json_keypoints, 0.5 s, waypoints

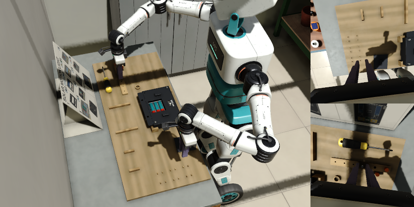R 563 -242 898, 0 0 -100, 8 -100 0, 25. L 368 353 984, 0 0 -100, 7 -100 0, 23. Base. Camera 665 1165 2312, -13 -63 -76, -98 20 0
{"right": {"points": [562.9, -242.2, 1017.8, 561.1, -219.9, 897.8, 564.6, -264.8, 897.9]}, "left": {"points": [368.0, 353.7, 1104.4, 369.6, 332.0, 984.5, 366.4, 374.9, 984.4]}, "base": [0.0, 0.0, 0.000]}

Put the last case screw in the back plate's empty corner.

{"right": {"points": [562.6, -243.2, 1018.1, 561.8, -229.0, 898.2, 563.9, -255.9, 898.0]}, "left": {"points": [367.8, 353.8, 1104.6, 369.4, 332.1, 984.6, 366.1, 375.0, 984.5]}, "base": [0.2, -0.1, 0.000]}
